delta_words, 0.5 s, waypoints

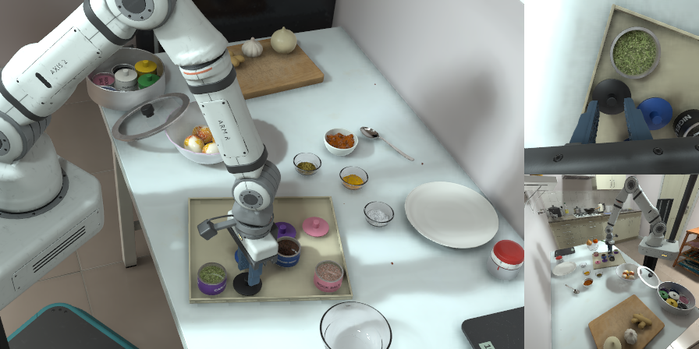R 45 1038 869, 0 100 0, -47 0 88, 30. Base. Camera 1086, 5 67 74, 100 -7 0

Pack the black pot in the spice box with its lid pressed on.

R down 20 cw 1 B500500500
